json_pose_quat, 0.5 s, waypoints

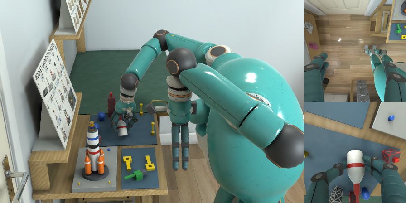R 448 -252 58, 16 -10 -98, 93 36 11, 33, tips 0 -25 145, 12 25 146, -12 26 146. L 259 391 369, 0 0 -100, 0 -100 0, 126, tips 0 75 145, 12 -74 147, -12 -74 147. Base. Camera 338 1277 941, -1 -90 -44, -100 1 0
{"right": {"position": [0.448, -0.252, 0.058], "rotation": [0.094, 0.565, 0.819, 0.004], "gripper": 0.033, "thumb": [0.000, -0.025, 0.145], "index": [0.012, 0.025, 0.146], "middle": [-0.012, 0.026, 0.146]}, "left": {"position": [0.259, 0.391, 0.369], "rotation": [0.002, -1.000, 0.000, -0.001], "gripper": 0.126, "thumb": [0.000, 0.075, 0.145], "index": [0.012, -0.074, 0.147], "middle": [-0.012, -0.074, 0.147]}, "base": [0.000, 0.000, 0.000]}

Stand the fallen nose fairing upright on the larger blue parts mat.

{"right": {"position": [0.448, -0.250, 0.054], "rotation": [0.233, 0.506, 0.824, -0.103], "gripper": 0.018, "thumb": [0.000, -0.005, 0.138], "index": [0.012, 0.009, 0.141], "middle": [-0.012, 0.009, 0.142]}, "left": {"position": [0.259, 0.390, 0.368]}, "base": [-0.001, 0.000, 0.000]}
